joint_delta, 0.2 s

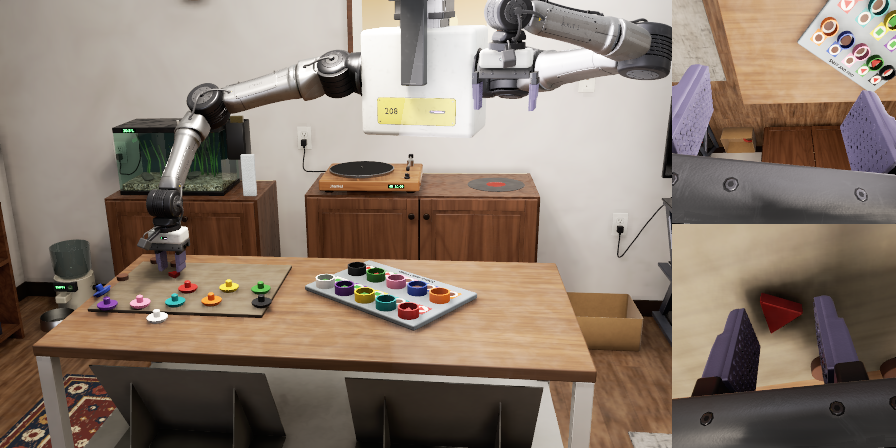R joints 51 75 -93 79 -93 49 -3, 380 -595 43, -1 0 -100, 15 -99 0, 42. L joints 107 57 -84 113 107 -105 59, 448 280 502, 0 0 -100, 0 -100 0, 94. Torso joints 717. Base. Camera 1875 496 705, -88 -36 -30, -37 93 -3

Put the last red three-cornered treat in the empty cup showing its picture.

R488486499480504486494500 B500500500
